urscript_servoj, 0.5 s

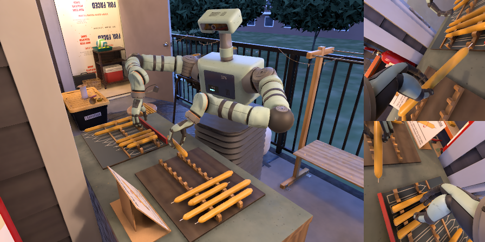R joints 96 62 -77 105 113 -88 77, 505 -140 980, -35 -6 -94, 90 24 -35, 28, tips 13 19 105, 18 59 105, 4 60 106. L joints 73 56 -61 122 67 -87 82, 513 93 951, 19 5 -98, -89 44 -15, 15, tips 13 -26 104, 17 -53 105, 3 -54 105. Torso joints 217. Base. Camera 1080 711 1468, -63 -64 -44, -70 71 -4
servoj([1.6744, 1.0779, -1.3429, 1.8239, 1.9726, -1.5396, 1.3424]) # right
rq_move(167) # right
set_thumb([0.013, 0.019, 0.105]) # right
set_index([0.018, 0.059, 0.105]) # right
set_middle([0.004, 0.060, 0.106]) # right
servoj([1.2822, 0.9754, -1.0596, 2.1350, 1.1638, -1.5184, 1.4301]) # left
rq_move(208) # left
set_thumb([0.013, -0.026, 0.104]) # left
set_index([0.017, -0.053, 0.105]) # left
set_middle([0.003, -0.054, 0.105]) # left
set_torso([0.217])
set_base([0.000, 0.000, 0.0000])

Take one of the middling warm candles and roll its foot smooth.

servoj([1.8349, 0.8291, -1.4629, 1.7404, 2.0285, -1.6254, 1.8048]) # right
servoj([1.2984, 0.7178, -1.1318, 2.1849, 1.0981, -2.0324, 2.1250]) # left
rq_move(255) # left
set_thumb([0.015, -0.046, 0.097]) # left
set_index([0.017, -0.039, 0.100]) # left
set_middle([0.003, -0.049, 0.103]) # left
set_base([0.000, 0.000, 0.0003])
